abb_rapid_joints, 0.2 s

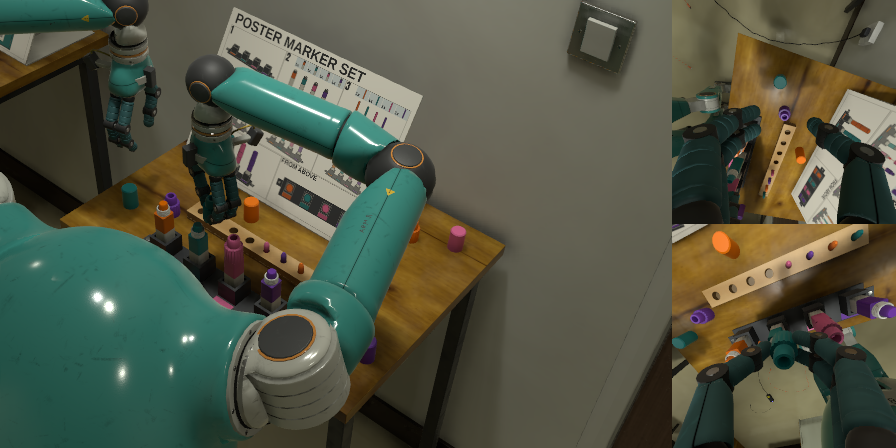R joints 123 27 -67 95 97 -97 -147, 410 93 152, -2 1 -100, -45 -89 -1, 21, tips 0 -21 145, 12 17 146, -12 17 146. L joints 128 88 -89 109 -73 88 52, 489 295 172, 1 1 -100, 100 8 1, 51, tips 0 34 146, 12 -34 147, -12 -34 147. Torso joints 358. Base. Camera -436 -502 1069, 67 30 -67, 47 -88 7
T_ROB_R: MoveAbsJ [122.7,27.1,-67.3,95.3,96.8,-96.8,-147.5], vmax, fine, tool0;
T_ROB_R: g_MoveTo 20.6;
T_ROB_R: Set_thumb [0.0,-21.0,145.1];
T_ROB_R: Set_index [11.5,16.7,146.1];
T_ROB_R: Set_middle [-11.5,16.7,146.4];
T_ROB_L: MoveAbsJ [128.0,88.5,-88.8,108.7,-73.5,88.1,51.7], vmax, fine, tool0;
T_ROB_L: g_MoveTo 51.2;
T_ROB_L: Set_thumb [0.0,34.4,145.6];
T_ROB_L: Set_index [11.5,-33.9,146.9];
T_ROB_L: Set_middle [-11.5,-33.7,147.2];
Set_torso [357.7];
Set_base [0.0,0.0,0.0];

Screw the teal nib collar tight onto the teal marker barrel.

T_ROB_R: MoveAbsJ [123.0,24.0,-68.2,95.0,96.0,-95.6,-147.0], vmax, fine, tool0;
T_ROB_R: g_MoveTo 6.0;
T_ROB_R: Set_thumb [0.0,-9.5,140.5];
T_ROB_R: Set_index [11.5,7.6,143.0];
T_ROB_R: Set_middle [-11.5,7.0,142.7];
T_ROB_L: MoveAbsJ [127.8,88.5,-88.9,108.8,-73.5,87.9,51.7], vmax, fine, tool0;
T_ROB_L: g_MoveTo 51.6;
T_ROB_L: Set_thumb [0.0,35.5,145.5];
T_ROB_L: Set_index [11.5,-34.0,146.9];
T_ROB_L: Set_middle [-11.5,-33.9,147.1];
Set_torso [358.6];
Set_base [-0.1,-0.1,0.0];
